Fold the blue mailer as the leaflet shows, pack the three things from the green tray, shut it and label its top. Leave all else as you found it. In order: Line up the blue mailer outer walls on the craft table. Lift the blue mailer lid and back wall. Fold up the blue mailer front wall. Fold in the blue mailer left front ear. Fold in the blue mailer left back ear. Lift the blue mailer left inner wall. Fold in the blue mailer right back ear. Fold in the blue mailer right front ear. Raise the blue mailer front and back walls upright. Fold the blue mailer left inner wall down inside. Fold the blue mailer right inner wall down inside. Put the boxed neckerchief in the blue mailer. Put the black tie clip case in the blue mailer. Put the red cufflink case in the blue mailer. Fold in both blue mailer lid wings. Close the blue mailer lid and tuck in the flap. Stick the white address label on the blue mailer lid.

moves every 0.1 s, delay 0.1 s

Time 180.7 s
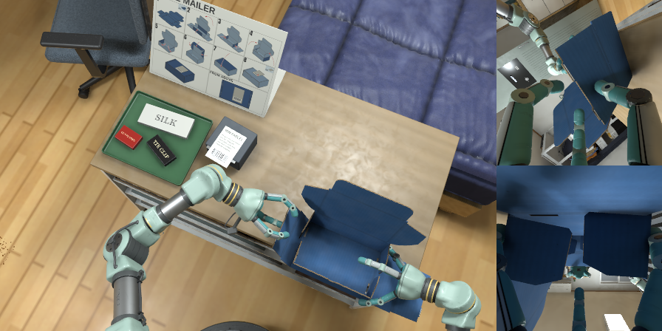C570 R575812284417541538446454430142t500401635i581550638m444533648e606793194 L518791311585534461469594514052t500534647i529483647m471483647e413788292

Rt500515507i480485509m516491500
R500498499t500508504i491488506m501500500
Rt500505503i497489504m489506501
Rt500503502i500491503m486508500
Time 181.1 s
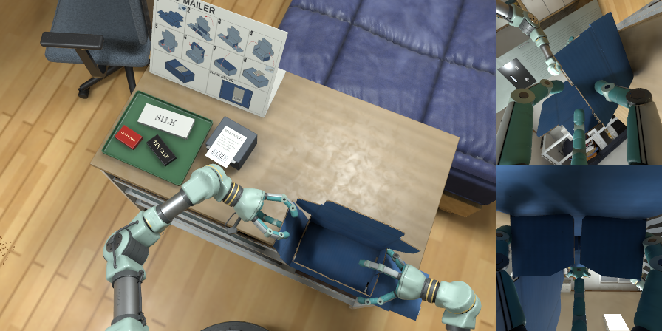C570 R575812284417540538446454429138t500404638i574550641m460523649e606793193 L518791311585534461469594514052t500534647i529483647m471483647e413788292

Rt500502501i501493502m487507499
Rt500502501i501495501m490505499
Rt500502501i500496501m492504499
Rt500502501i500498501m494503499
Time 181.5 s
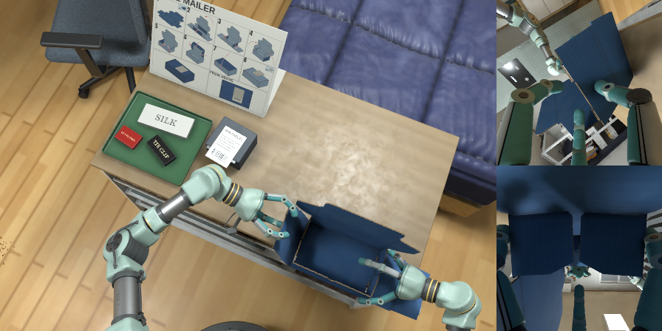C570 R575811284417540538446454429142t500402636i579547640m445532649e606793193 L518792311585534461469594514052t500534647i529483647m471483647e413788292

Rt500502501i500499501m496503499
Ri500499500m497502499
Rt500502501
R499499499t500502501
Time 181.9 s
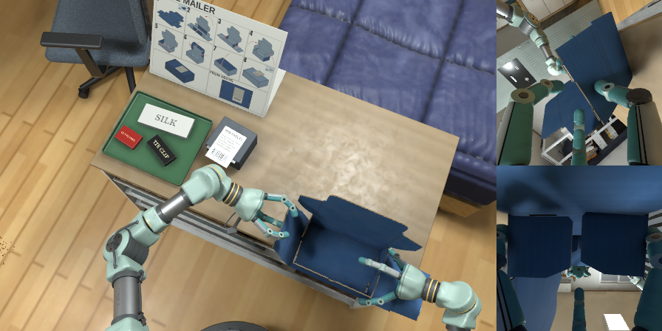C570 R575811284417540538446454429142t500401636i581549639m440535647e606793193 L518792311585534461469594514052t500534647i529483647m471483647e413788292

Ri500498501m499501500
hold
Ri499498501
hold
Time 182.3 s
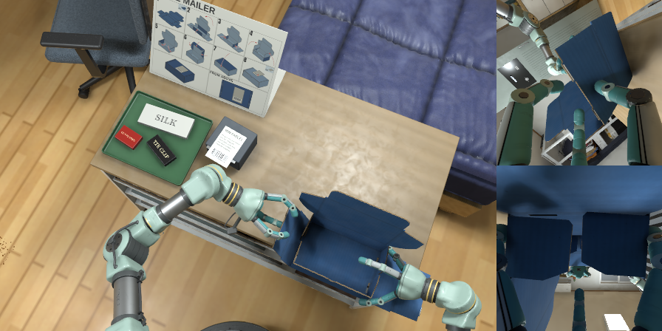C570 R575811284417540538446454429142t500400635i582549638m439536647e606793193 L518792311585534461469594514052t500534647i529483647m471483647e413788292

hold
L507495495499500498500
L514492491498500496500
L520490487498500494500
L522490486498500494500
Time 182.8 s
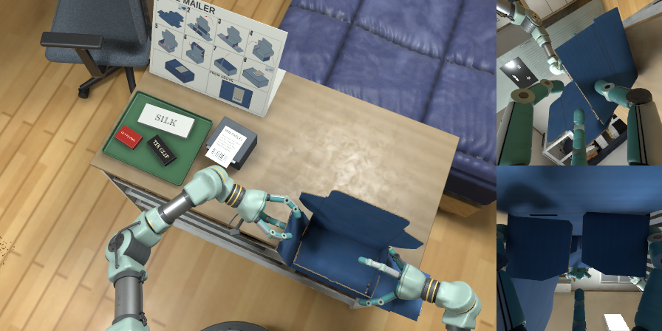C570 R575811284417540538446454429142t500400635i582549638m439536647e606793193 L521790309586531461471595513052t500534647i529483647m471483647e415789291

L522492486498500495500
L523493486498500496500
L523496487498499496500
L522497488
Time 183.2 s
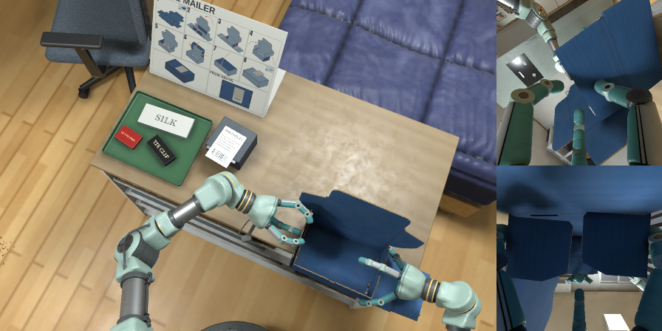C570 R575811284417540538446454429142t500401635i582550638m439536647e606793193 L528788305588526460477597511052t500534647i529483647m471483647e420792291

L516498492
L508498495
hold
hold
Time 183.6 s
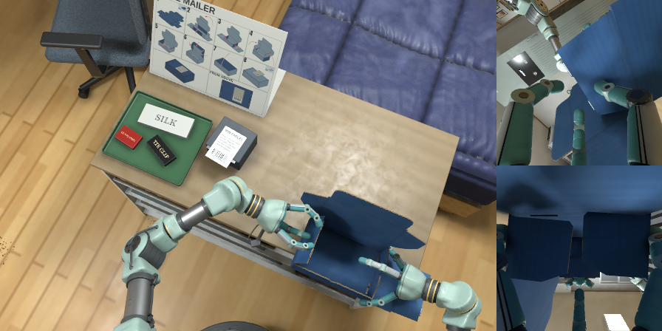C570 R575811284417541538446454429142t500401635i582550637m439536647e606793193 L533787303589524460478597510052t500534647i529483647m471483647e424794290

hold
Rt500506504i489493507m509495502 L506501496500500499500
Rt500514508i476486511m522487502 L512502493499500498500
Rt500523510i464479512m534480499 L517504490499500497500
Ri467479511 L516504490499500497500
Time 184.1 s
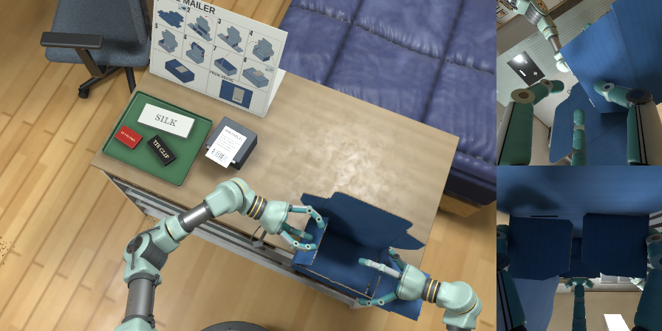C570 R575812284417541538446454429142t500403637i576549640m453527649e606793193 L536788302589523460479597510052t500533646i529483647m471483647e425794290

Rt501514506i483483508m506496500 L504507496499500497500
Rt500508503i495484505m488507501 L490510502498500496500
Rt500505502i500486503m481511501 L479513508498500496500
Rt500504502i502490502m482510500 L475516511498500496500t500503501
